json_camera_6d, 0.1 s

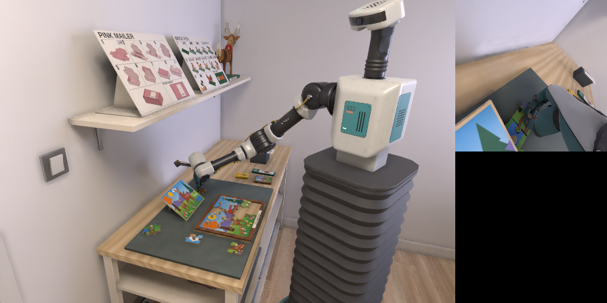R -149 188 1478, -2 93 36, 8 -35 93, 5, tips 15 36 124, 24 54 126, 6 57 125, -10 41 62, -21 39 57. Base. Camera 742, 1 -93 -36
{"arm": {"position": [-0.149, 0.188, 1.478], "rotation": [-0.997, -0.043, 0.066, 0.077, -0.355, 0.932], "gripper": 0.005, "thumb": [0.015, 0.036, 0.124], "index": [0.024, 0.054, 0.126], "middle": [0.006, 0.057, 0.125], "ring": [-0.010, 0.041, 0.062], "little": [-0.021, 0.039, 0.057]}, "base": [0.000, 0.000, 0.000]}

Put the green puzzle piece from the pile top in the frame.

{"arm": {"position": [-0.148, 0.185, 1.482], "rotation": [-0.997, -0.042, 0.066, 0.076, -0.355, 0.932], "gripper": 0.000, "thumb": [0.015, 0.040, 0.123], "index": [0.023, 0.051, 0.125], "middle": [0.006, 0.055, 0.124], "ring": [-0.010, 0.041, 0.061], "little": [-0.021, 0.040, 0.055]}, "base": [0.000, 0.000, 0.000]}
